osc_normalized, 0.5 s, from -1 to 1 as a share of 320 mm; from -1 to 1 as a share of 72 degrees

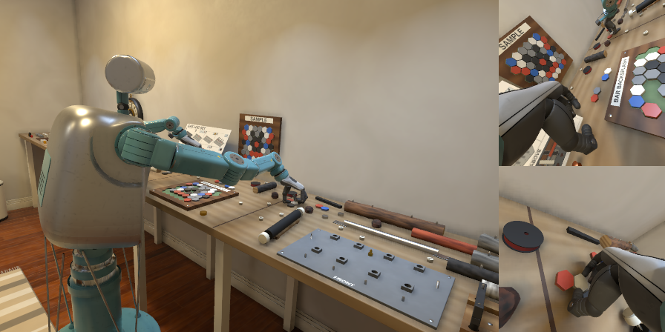R 757 -247 0, 3 -3 -100, 74 -67 4, 16, tips 17 24 107, 17 67 108, 6 44 74. L 543 281 115, 4 -2 -100, -88 48 -5, 23, tips 16 -20 106, 16 -73 107, 7 -43 74. Base. Camera -157 -1073 446, 60 76 -22, 79 -61 5

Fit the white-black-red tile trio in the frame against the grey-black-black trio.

[0.000, 0.000, 0.001, 0.000, 0.000, 0.000, 0.98, 0.004, 0.029, -0.010, 0.006, -0.028, -0.012, 0.000, 0.000, -0.016, 0.000, 0.000, 0.000, 0.000, 0.000, 0.000, 0.52, 0.000, 0.000, 0.000, 0.000, 0.000, 0.000, 0.000, 0.000, 0.000, 0.000, 0.000, 0.000]
